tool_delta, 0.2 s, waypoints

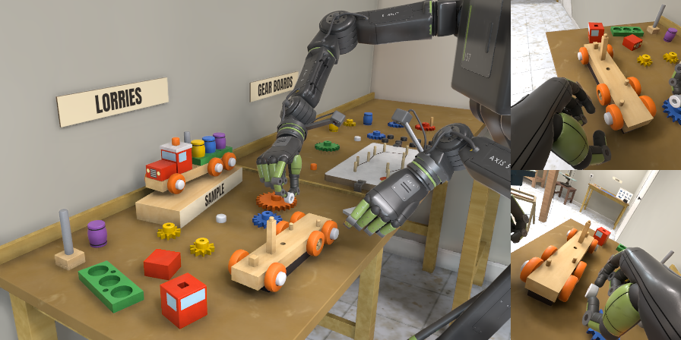R 65 379 888, 4 91 -42, -51 -35 -79, 8, tips 18 30 107, 18 62 109, 6 45 63, -11 42 56, -22 42 51. L 183 384 799, -48 77 42, 62 -5 79, 15, tips 17 -25 106, 17 -68 108, 6 -43 74, -10 -40 66, -22 -39 59. Base. Camera 1244, 0 34 94, 100 -1 0

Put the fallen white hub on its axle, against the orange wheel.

R499509541494502494492t500502498i501495497m500500500r501500500l501499501 L496480523536493521501t500500500i500500500m500500500r500501499l501501500 B500500500
